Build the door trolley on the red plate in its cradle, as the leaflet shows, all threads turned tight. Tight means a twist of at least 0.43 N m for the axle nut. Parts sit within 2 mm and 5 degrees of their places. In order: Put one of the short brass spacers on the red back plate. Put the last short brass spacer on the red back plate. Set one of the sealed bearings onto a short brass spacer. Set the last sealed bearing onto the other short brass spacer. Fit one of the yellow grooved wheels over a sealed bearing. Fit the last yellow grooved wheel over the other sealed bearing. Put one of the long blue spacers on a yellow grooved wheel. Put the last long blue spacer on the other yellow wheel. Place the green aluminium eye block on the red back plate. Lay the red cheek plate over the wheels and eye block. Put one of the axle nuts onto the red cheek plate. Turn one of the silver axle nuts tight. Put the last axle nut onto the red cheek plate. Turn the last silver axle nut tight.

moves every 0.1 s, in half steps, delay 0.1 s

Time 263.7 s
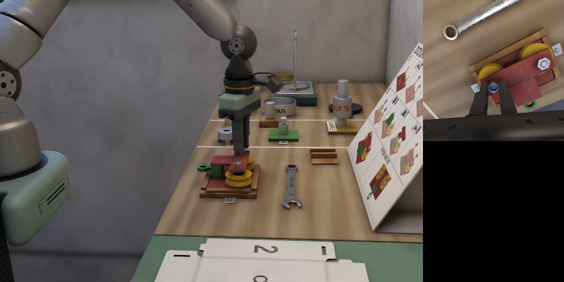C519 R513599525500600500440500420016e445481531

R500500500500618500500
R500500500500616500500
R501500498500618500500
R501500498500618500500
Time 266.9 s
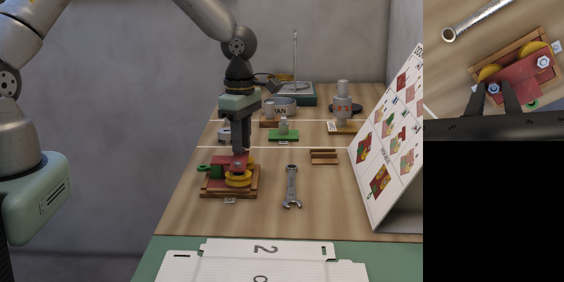C519 R513600525500600500455500411026e446481532

R500500500500382500500
R500500500500382500500
R500500500500382500500
R500500500500384500500
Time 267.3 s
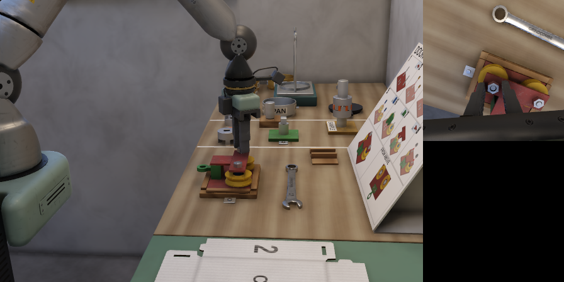C519 R513599525500600500543500409026e449477522

R500500500500384500500
R500500500500382500500
R500500500499382502500e513494469
R500500500500382500500
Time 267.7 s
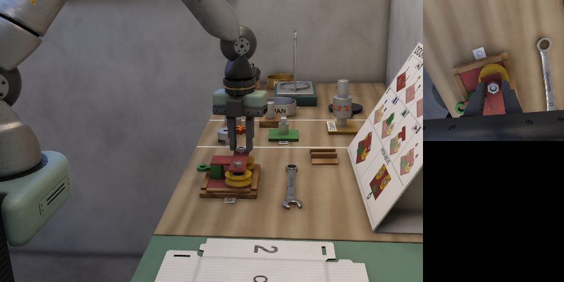C519 R513599525500600500597500477026e452475513

R500500500500384500500
R501500498500384500500
R500500500500382500500
R500500500500382500500
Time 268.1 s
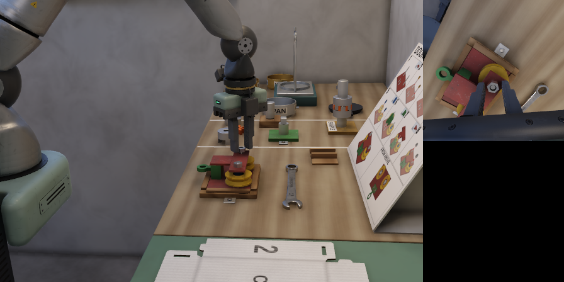C519 R513599525500600500579500561026e456474505

R500500500500384500500
R500500500500384500500
R500500500500390500474
R500500500500432500500
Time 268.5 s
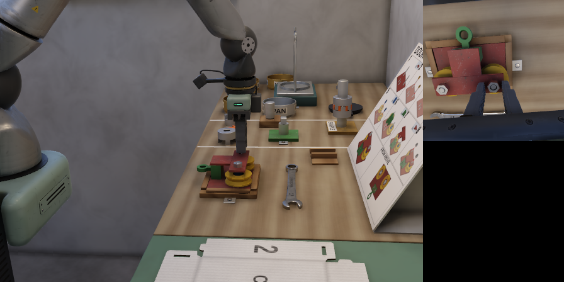C519 R513599525500600500502500600025e459474496

R500500500500478500500
hold
R500500500500510500500
R500500500500550500500
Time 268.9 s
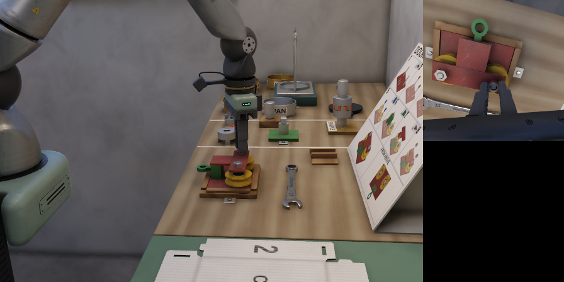C519 R513599525500600500483500599016e460474493

R500500500500594500500e486496536
R500500500500614500500
R500500500500618500500
R500500500500618500500
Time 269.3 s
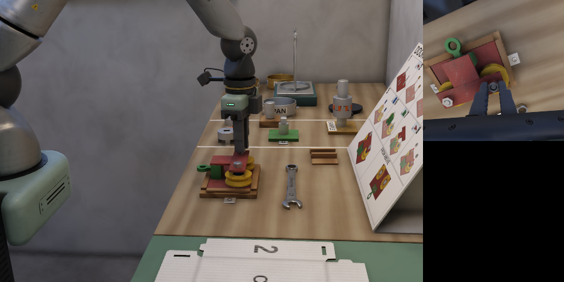C519 R513599525500600500551500586016e458474500

R499500502500616500500
R501500503500618500500
R501500503500618500500
R501500503500618500500
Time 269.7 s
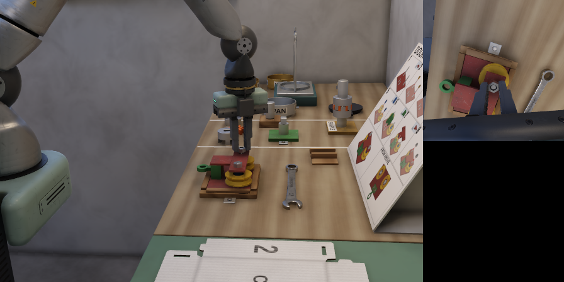C519 R513599525500600500599500514016e455474508

R502500501501616498500e482508545
R502500501501616498500
R502500501500618500500
R502502501500618500500
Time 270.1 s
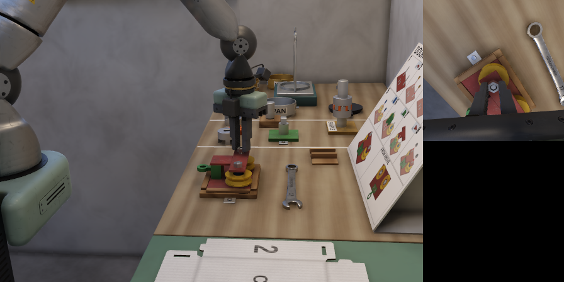C519 R513599525500600500573500432016e451475517

R502502501500618500500
R502502501500618500500
R502502501500618500500
R503502499500618500500
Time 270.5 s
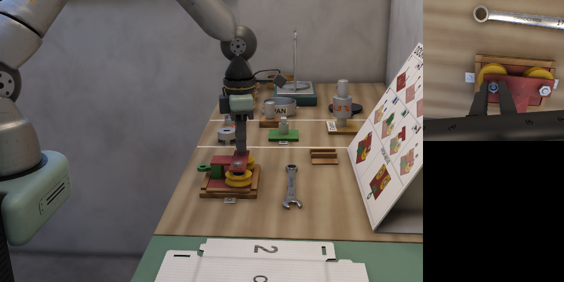C519 R513600525500600500492500400016e448478525

R503502499498618499500
R503502499498618499500
R501502498500616500500e484528546
R501502498500616500500
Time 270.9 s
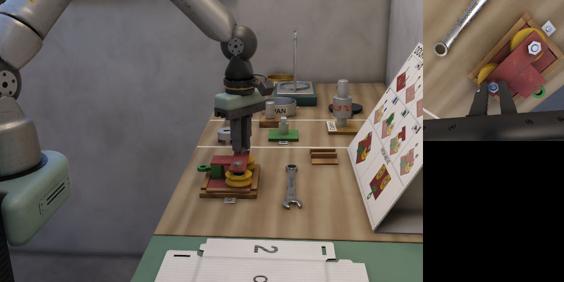C519 R513600525500600500417500444016e445483534

R501502498498618499500
R501502498498618499500
R499502497500618500500
R498502499500618500500
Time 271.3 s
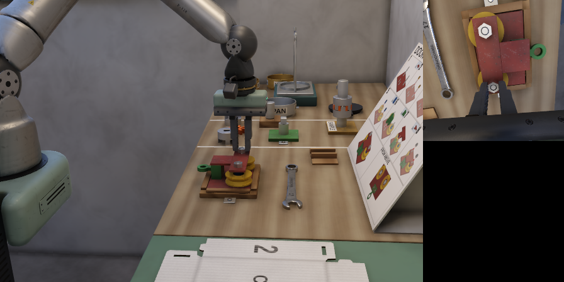C519 R513600525500600500405500530016e441489543

R498502499499618502500
R498502499499618502500e487540538
R498502499499610502500
R498500499500568500500
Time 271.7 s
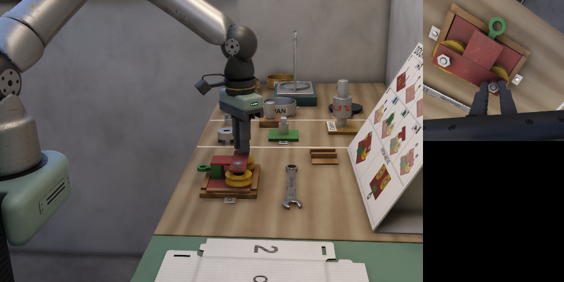C519 R513600525500600500463500593016e439497551

hold
hold
R498500499499500502500
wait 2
R498500499500500500510
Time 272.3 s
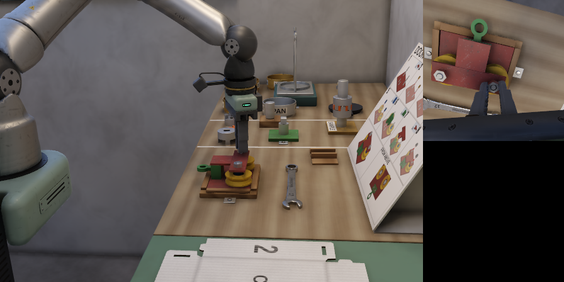C519 R513600525500600500483500598016e438499553

hold
hold
hold
R500500500500492500500
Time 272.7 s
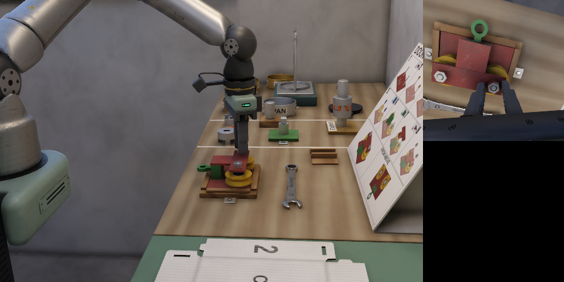C519 R513600525500600500483500598026e438499553

R500500500500450500500
R500500500500406500500
R502500501500386500500e509472473
R500500500500382500500
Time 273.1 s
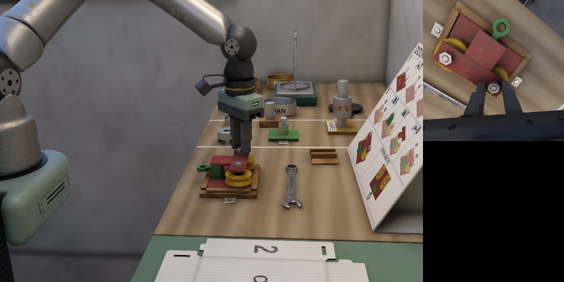C519 R513600525500600500439500579026e439496550

R500500500500382500500
R501498498500382500500
R500500500500382500500
R500500500500382500500
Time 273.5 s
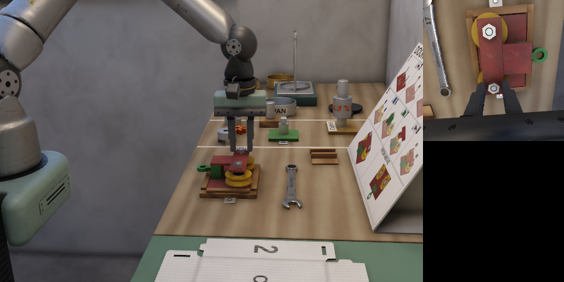C519 R513600525500600500400500501026e442489543

R500500500500382500500
R500500500500382500500e514476464
R500500500500382500500
R500500500500384500500
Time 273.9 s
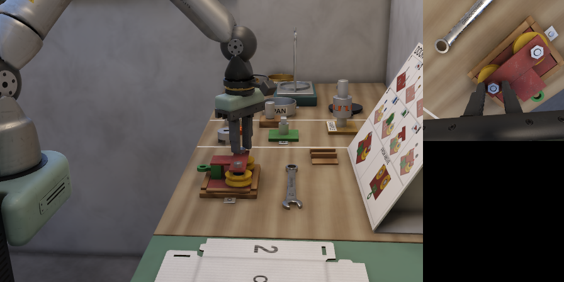C519 R513600525500600500437500423026e445482534

R500498500500384500500
R500500500500382500500
R500500500500382500500
R500500500500384500500
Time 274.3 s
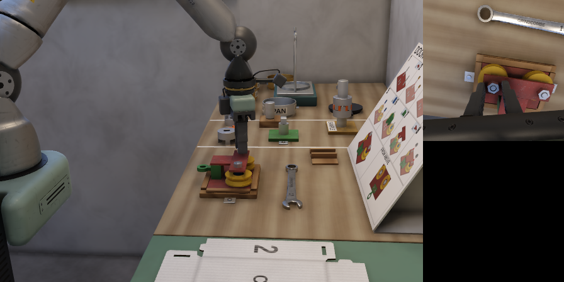C519 R513600525500600500521500402026e448478525

R500500500500384500500
R500500500500382500500
R500498500500382500500
R500500500500384500500e513496469
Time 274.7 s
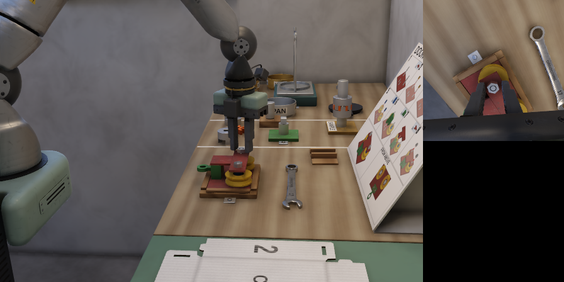C519 R513600525500600500590500456026e452475515

R502500501500382500500
R500500500500382500500
R501500498500384500500
R500500500500384500500
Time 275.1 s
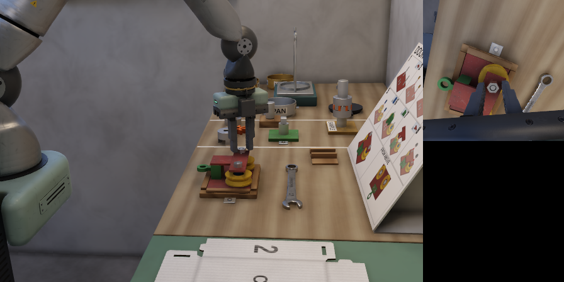C519 R513600525500600500591500542026e455474508

R499500502500382500500
R498500499500382500500
R500502500500382500500
R500500500500390500474
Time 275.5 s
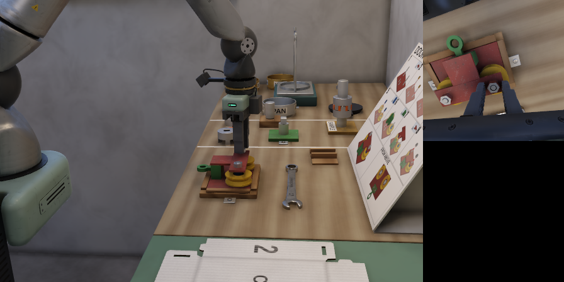C519 R513600525500600500524500597026e458474499

R500500500500432500500
hold
hold
R500500500500508500500
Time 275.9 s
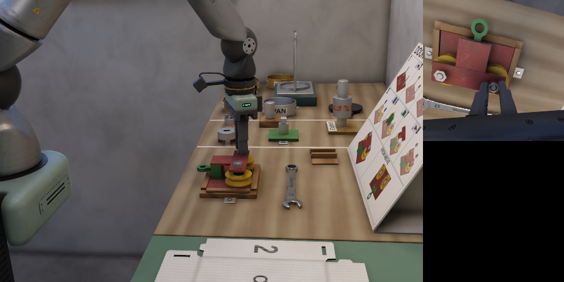C519 R513600525500600500482500598016e460475494

R500500500500548500500
R500500500500594500500
R500500500500614500500
R500500500500616500500e483498543
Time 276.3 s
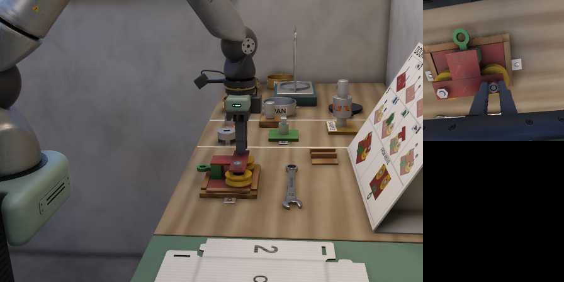C519 R513600525500600500530500596016e459474497

R500500500500614500500
R500500500500614500500
R500500500500616500500
R500500500500616500500
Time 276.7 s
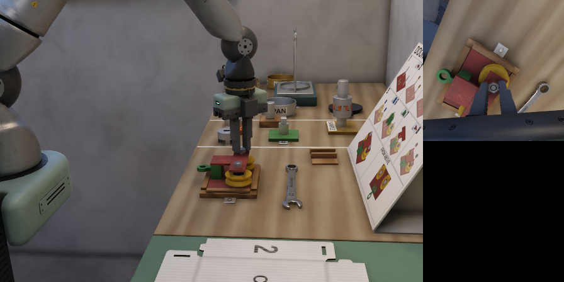C519 R513600525500600500592500538016e456474506

R502500501500616500500
R502500501500616500500
R502500501500616500500
R502500501500614500500e482510545
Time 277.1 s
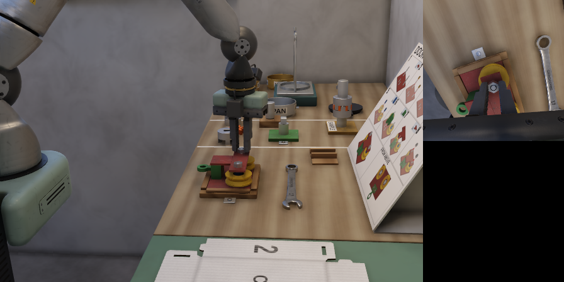C519 R513600525500600500588500452016e453475514

R502500501500614500500
R502500501500616500500
R502500501500616500500
R502500501500616500500
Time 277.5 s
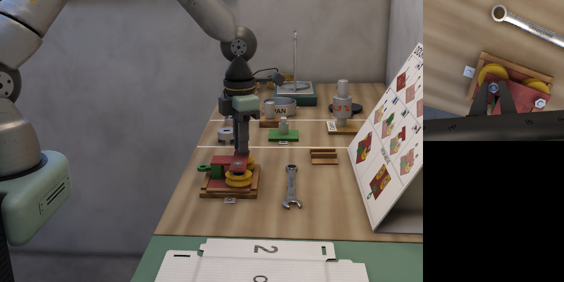C519 R513600525500600500519500402016e449477523

R500500500500616500500
R500500500500616500500
R501500498500616500500
R501500498500614500500
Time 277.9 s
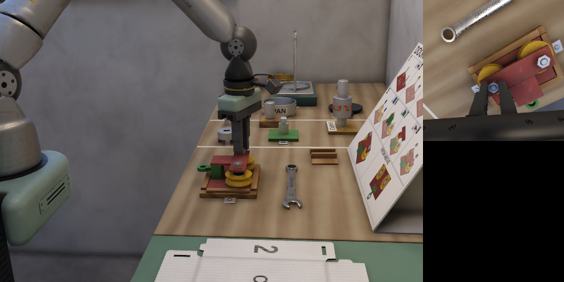C519 R513600525500600500436500423016e446481532

R501500498500616500500e484530546
R500500500500616500500
R500500500500616500500
R498500499500616500500
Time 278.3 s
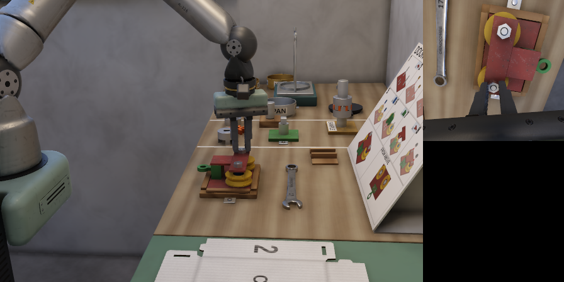C519 R513600525500600500400500500016e442487541

R498500499499616502500
R498500499499616502500
R501500498500614500500e486538536
R500500500500606500500
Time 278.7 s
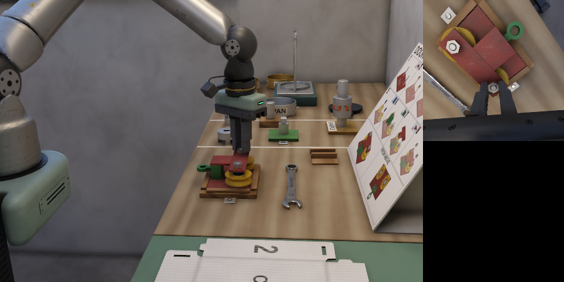C519 R513600525500600501436500577016e440494549

R500500500499568502500
R500500500499526502500
hold
hold
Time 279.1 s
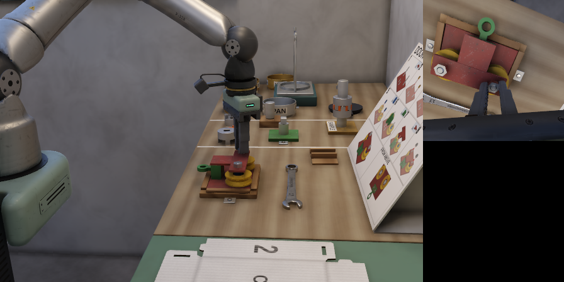C519 R513600525500600500471500596017e439499553

R497500501500502500510
hold
hold
hold
hold
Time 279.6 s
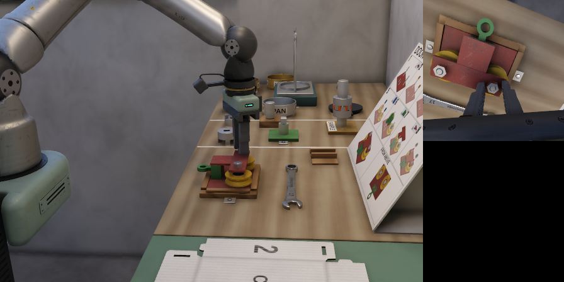C519 R513600525500600500472500596027e438499553

R500492500
R504482497500496500500
R522470484500474500500
R542466465500448500505
R561480450500422500500
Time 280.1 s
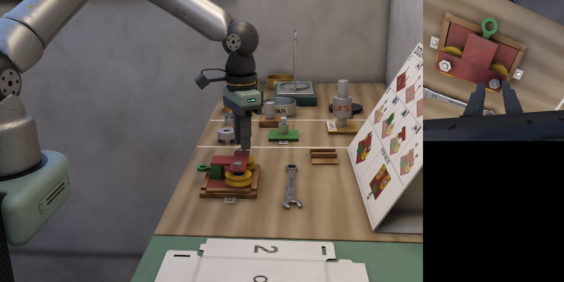C519 R515596524500600500464500593027e439497551

R572500442500404500500e574498446
R575512439500398500500e578506443
R569520443500402500500e572510442
R553540457501428498500e560522456
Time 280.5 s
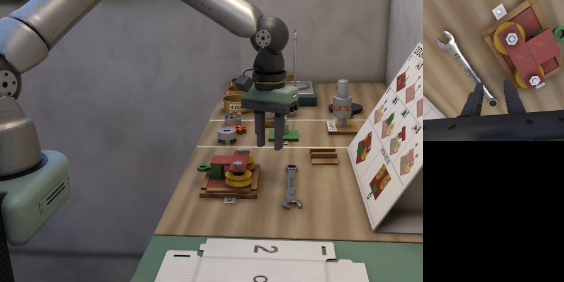C519 R530595512500600500414500551032e454496539

R536558473501458498500
R517554488500482500500
R504540496
R500520500
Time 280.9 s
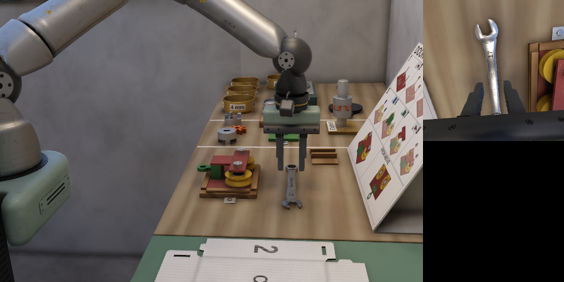C519 R538605505500600500401500516032e465502533

hold
hold
hold
R500500500
R500508500
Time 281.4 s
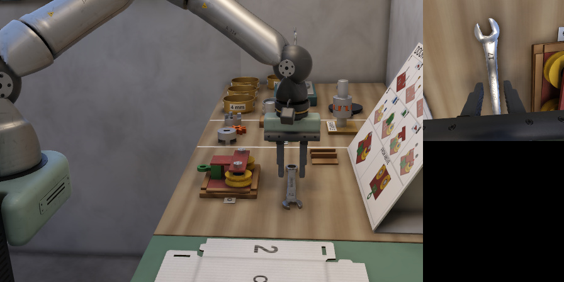C519 R538608505500600500401500516032e466503533

R500524500
R500532500500498500500
R500528500
R500518500
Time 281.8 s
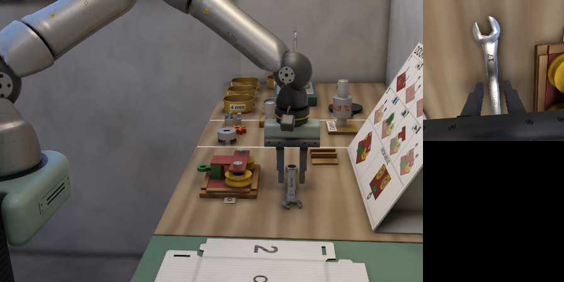C519 R538612505500600500401500515032e467505533

hold
R500502500500500500468
hold
hold
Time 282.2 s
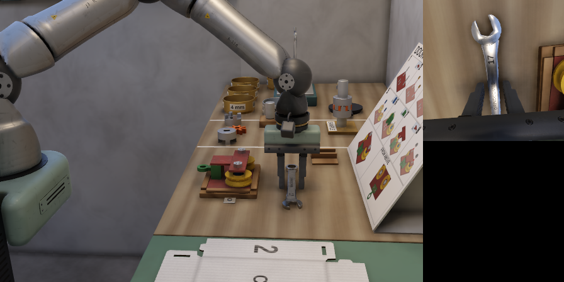C519 R538614505500600500401500515017e468506533

hold
R500486500
R500460500
R500432500
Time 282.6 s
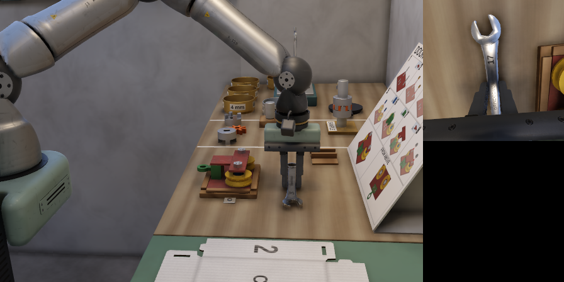C519 R538612505500600500401500515017e467506533

R500410500
R499416502500518500500
R497446505500548500500e479490514
R498476508500572500500e487512525
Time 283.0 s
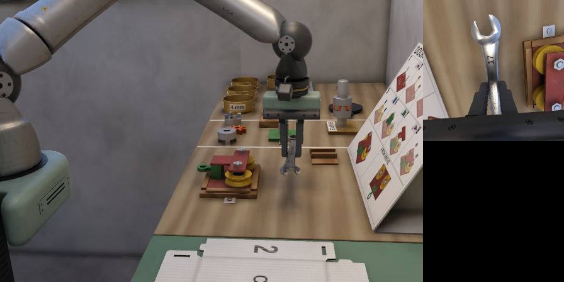C519 R538595505500600500403500525017e462497532

R498492508500588500500e493520528
R497500505500594500500e495524527
R496504507500596500500
R496504507500592500500
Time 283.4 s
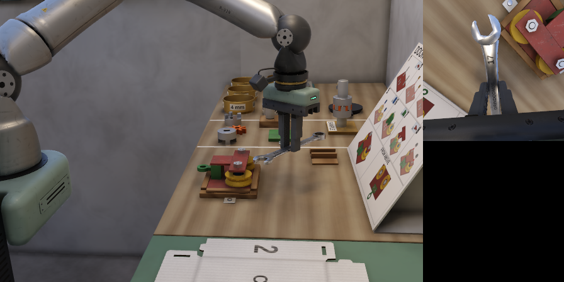C519 R537594506500600500440500580017e460501538

R499502506500584500500
R500508504500564500500
R498516504500532500500
R498516504500510500500
